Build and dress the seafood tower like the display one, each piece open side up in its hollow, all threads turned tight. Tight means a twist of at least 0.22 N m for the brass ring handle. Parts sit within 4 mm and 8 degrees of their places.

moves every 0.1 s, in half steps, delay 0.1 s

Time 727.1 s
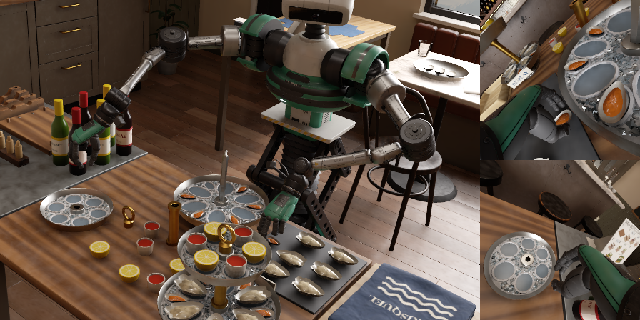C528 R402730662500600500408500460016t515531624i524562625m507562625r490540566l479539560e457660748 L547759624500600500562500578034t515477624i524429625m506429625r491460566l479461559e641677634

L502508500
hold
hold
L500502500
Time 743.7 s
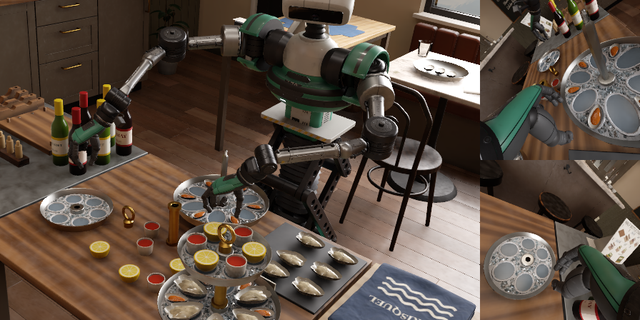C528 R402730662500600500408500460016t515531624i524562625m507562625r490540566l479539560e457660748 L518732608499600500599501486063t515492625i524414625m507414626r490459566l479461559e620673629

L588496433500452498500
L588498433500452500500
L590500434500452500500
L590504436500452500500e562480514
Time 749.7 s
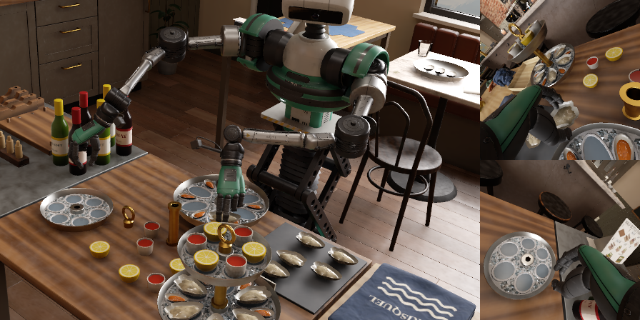C528 R402730662500600500408500460016t515531624i524562625m507562625r490540566l479539560e457660748 L506732612499600500491500600049t515487624i524422626m507423625r490459560l478459555e590677636

L434498587500472500500e407508551
L442498593500472500500e411506558
L447502594500472500500e419504562
L452506591500474500500e423490563
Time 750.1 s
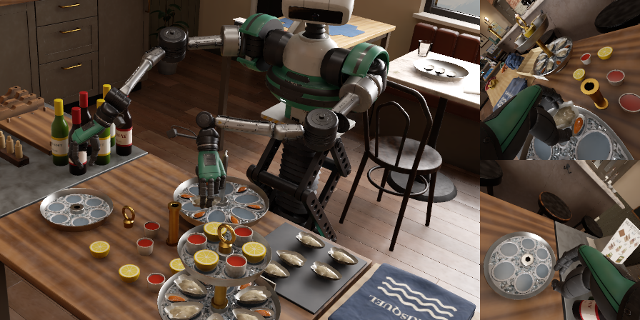C528 R402730662500600500408500460016t515531624i524562625m507562625r490540566l479539560e457660748 L493733631500600500470500595049t515487624i524422626m507423625r490459560l478459555e571679648

L466518571498480500500e439482551
L480528539498488500500e465490536
L493528513
L500516502
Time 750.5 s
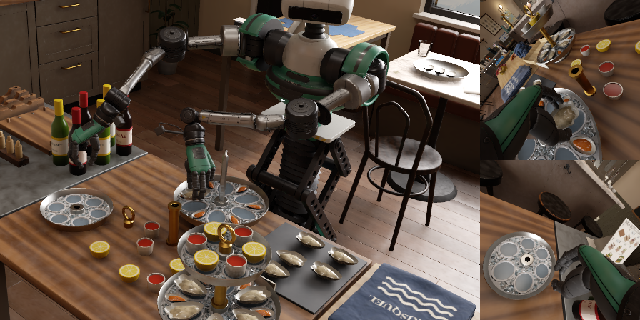C528 R402731662500600500408500460016t515531624i524562625m507562625r490540566l479539560e457660748 L488738641500600499460501592049t515487624i524422626m507423625r490459560l478459555e562677656

hold
hold
hold
hold
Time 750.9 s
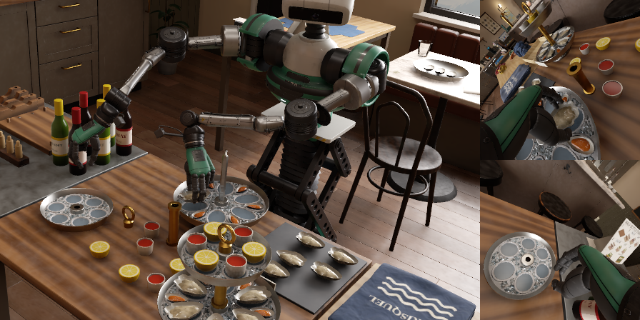C528 R402730662500600500408500460016t515531624i524562625m507562625r490540566l479539560e457660748 L488738641500600499461501592049t515487624i524422626m507423625r490459560l478459555e562677656

hold
hold
L502504500
L500508500
L500512500502498500500
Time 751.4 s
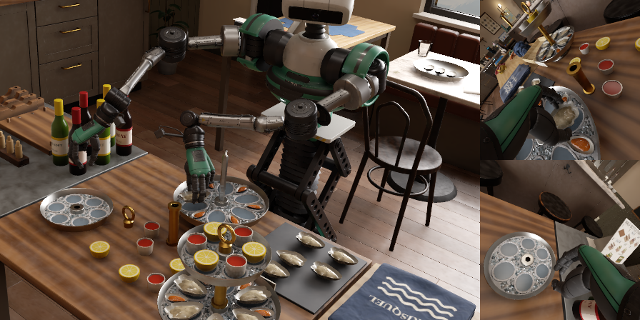C528 R402730662500600500408500460016t515531624i524562625m507562625r490540566l479539560e457660748 L488739641500600499461500592049t515487624i524422626m507423625r490459560l478459555e562678657

L498514502
L500516502
L500516500
L500512500
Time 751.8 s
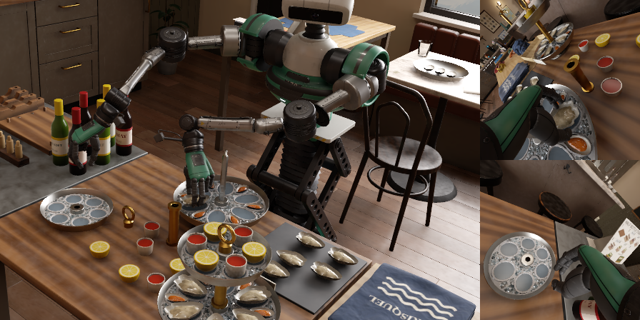C528 R402730662500600500408500460016t515531624i524562625m507562625r490540566l479539560e457660748 L488743641500600500460500592049t515487624i524422626m507423625r490459560l478459555e561679658

L500506500
L500502500
hold
hold
Lt501496500m500501500
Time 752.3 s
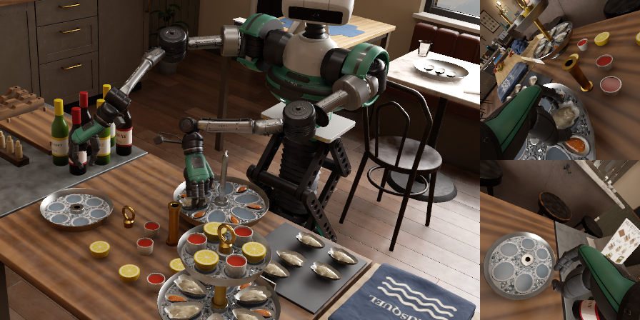C528 R402730662500600500408500460016t515531624i524562625m507562625r490540566l479539560e457660748 L488744641500600500460500592049t515487624i524422626m507423625r490459560l478459555e561680659

Lt500499500i500501500
L502496500t500501500i500499500m500499500
L502494500t500501500i500498500m500499500
L500484500t500502500i500498500m500498500
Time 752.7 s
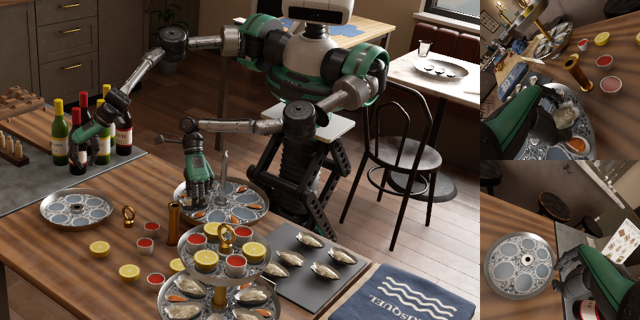C528 R402730662500600500408500460016t515531624i524562625m507562625r490540566l479539560e457660748 L488743641500600500460500592052t515488624i524420626m507422625r490459560l478459555e561680658

L500474500i500498500m500498500
L500472500t500501500i500498500m500496500r500500502l500500502
L500474500r500501504
L500484500t500499500r500501505
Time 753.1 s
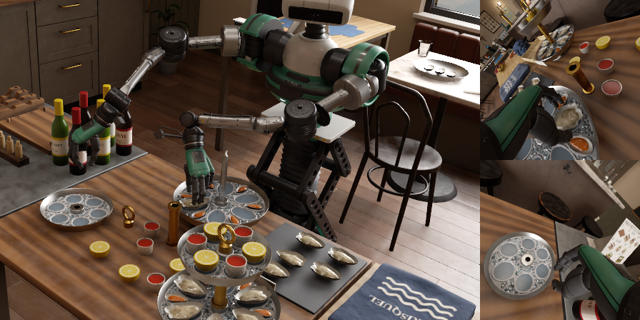C528 R402730662500600500408500460016t515531624i524562625m507562625r490540566l479539560e457660748 L488738641500600500460500592056t515489624i524418626m507419625r490459562l478459556e562678657

Lr500501503l500500502
Lr500500502
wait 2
Ll500501501
hold
Ll501501501
hold
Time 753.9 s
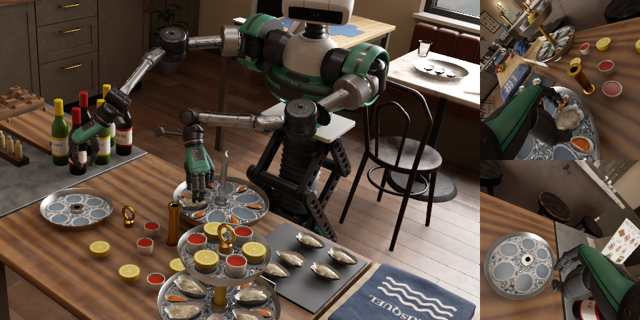C528 R402730662500600500408500460016t515531624i524562625m507562625r490540566l479539560e457660748 L488737641500600500460500592055t515488624i524418626m507418625r490460566l479461559e562677657

hold
L515490485t500504500i500496500m500495500
L531480465
L545470444500502500500e547484444
L556464431t500502500e559478438
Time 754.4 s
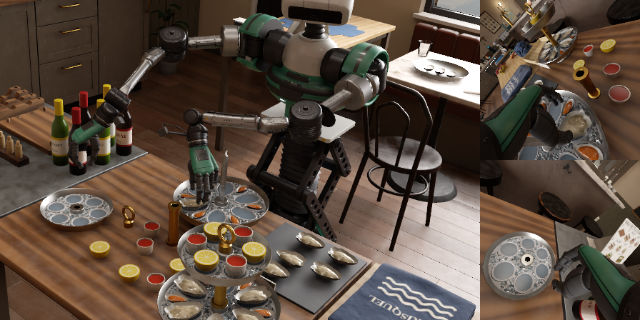C528 R402730662500600500408500460016t515531624i524562625m507562625r490540566l479539560e457660748 L495733632500600500461500592063t515492624i524414626m507414625r490460566l479461559e568676649

L565464425500506500500e572478434
L571466426500514500500
L579474430500524498500
L584478435500536498500
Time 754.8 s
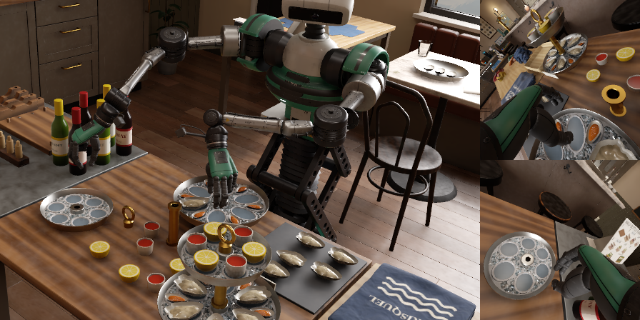C528 R402731662500600500408500460016t515531624i524562625m507562625r490540566l479539560e457660748 L508727619500600500470500595064t515493625i524414626m507413625r490460566l479461559e586672636

L589488440500546500500e631478452
L594494445500554500500e643476464
L595498449500558500500e648478482
L593500453500560500500e647480498
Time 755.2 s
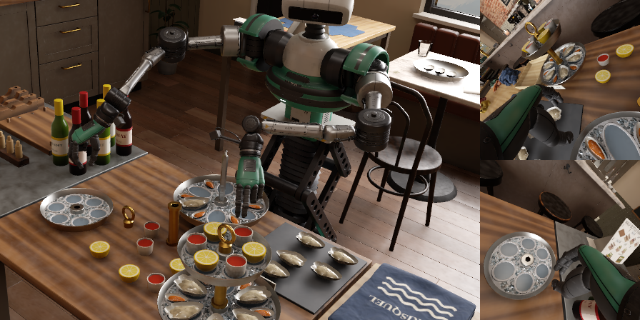C528 R402730662500600500408500460016t515531624i524562625m507562625r490540566l479539560e457660748 L530725605499600499514501599064t515493625i524414626m507413625r490460566l479461559e615667628

L593500453500560500500e642480513
L595502453502558500500e634482526
L596506453502554500500e621482535
L600518458500546500500e602484540
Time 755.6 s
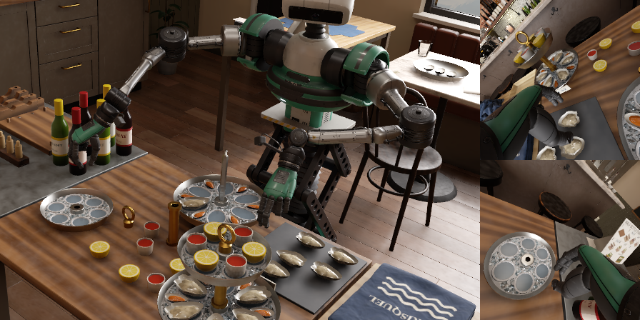C528 R402731662500600500408500460016t515531624i524562625m507562625r490540566l479539560e457660748 L550726595500600500553500585064t515493625i524414626m507413625r490460566l479461559e644663633

L598532466500534500500
L596544476500522500500
L595554484500512500500
L590560489
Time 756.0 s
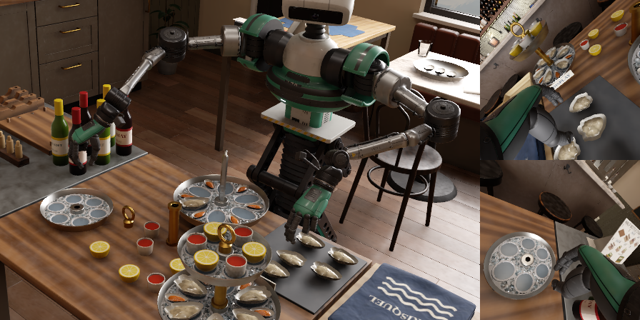C528 R402730662500600500408500460016t515531624i524562625m507562625r490540566l479539560e457660748 L568734591500600500564501577064t515493625i524414626m507413625r490460566l479461559e660662641

L583562491
L575562492
L552556496
L525546499
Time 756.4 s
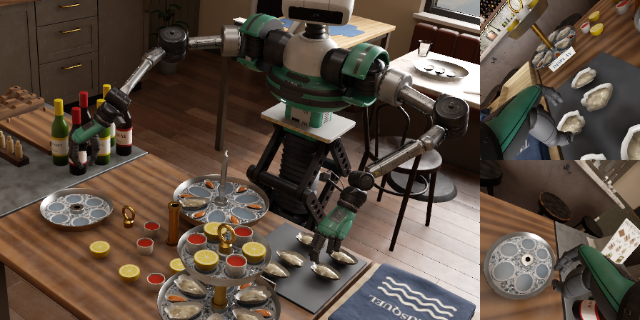C528 R402730662500600500408500460016t515531624i524562625m507562625r490540566l479539560e457660748 L584747589499600500565501576064t515493625i524414626m507413625r490460566l479461559e665662646

L508528500
hold
hold
hold
L500498500500500502500
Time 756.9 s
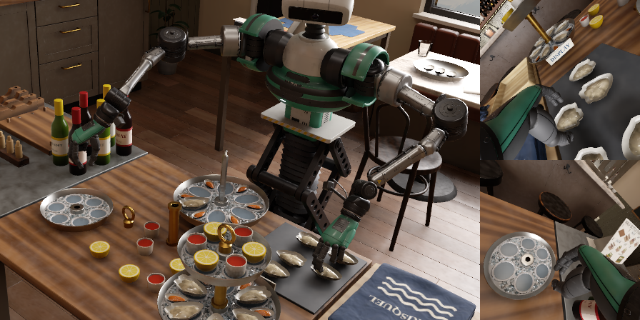C528 R402730662500600500408500460016t515531624i524562625m507562625r490540566l479539560e457660748 L585751589500600500564501576064t515493625i524414626m507413625r490460566l479461559e665663646

hold
hold
hold
L498506500500496498500
L498514500500494498500
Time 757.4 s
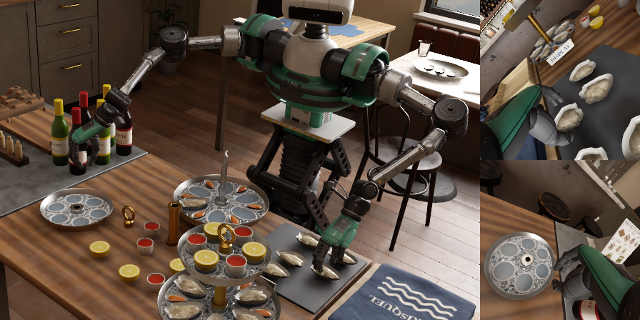C528 R402730662500600500408500460016t515531624i524562625m507562625r490540566l479539560e457660748 L585751589499600499564501577064t515493625i524414626m507413625r490460566l479461559e665663646

L498520500502494500500
L500524500502494500500
L500522500
L500516500
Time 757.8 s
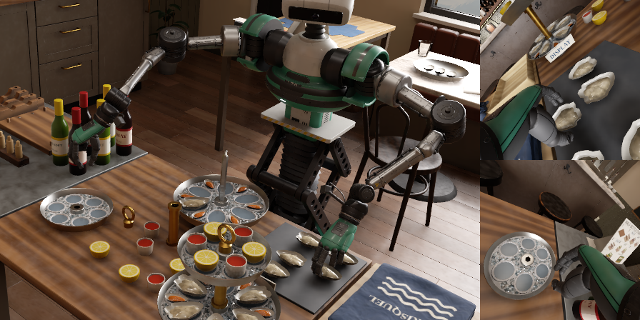C528 R402730662500600500408500460016t515531624i524562625m507562625r490540566l479539560e457660748 L584756589499600501561500579064t515493625i524414626m507413625r490460566l479461559e663665644

hold
hold
hold
Lt500495500i500505500m500505500
hold
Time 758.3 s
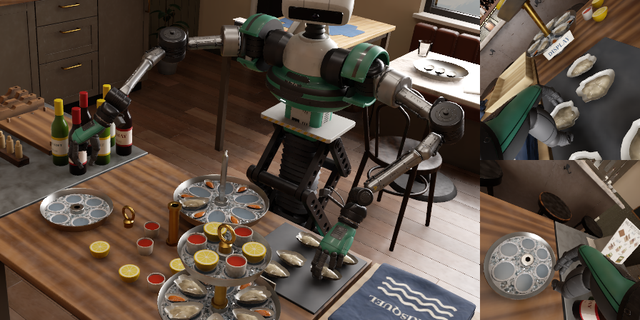C528 R402730662500600500408500460016t515531624i524562625m507562625r490540566l479539560e457660748 L584757589499600501561500579064t515493625i524414626m507414625r490460566l479461559e662665644

Li500505500m500505500
Lt500496500i500505500m500505500
Lt500496500i500505500m500505500
Lt500501500i500501500m500505500
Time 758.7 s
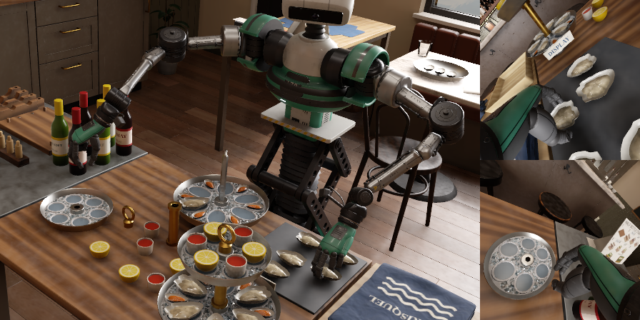C528 R402730662500600500408500460016t515531624i524562625m507562625r490540566l479539560e457660748 L584757589499600501561500579052t515488625i524421626m507421625r490460566l479461559e663665644

Lm500505500
Lt500499500i499501500m500501500
Lt501493499i499504499m500501499r500500499l500500499
Lr500500497l500500498
